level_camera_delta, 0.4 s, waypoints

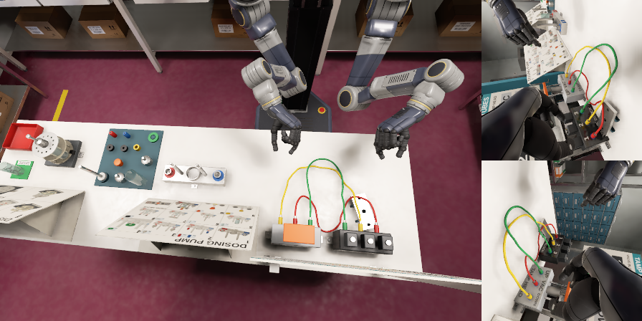R 53 762 301, -19 61 -77, 97 -1 -25, 19, tips 15 23 124, 15 70 126, 6 44 74, -10 40 66, -22 40 59. L 361 764 272, 4 60 -80, 100 0 6, 19, tips 15 -23 124, 15 -70 126, 6 -43 74, -10 -40 66, -22 -40 60. Base. Camera 1810, -10 94 33, 99 10 0

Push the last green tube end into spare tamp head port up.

R489487528499503501501t500500500i500500500m500500500r500500500l501500499 L518487525500498500501t500500500i499499500m500500499r500500500l500500499 B500500500
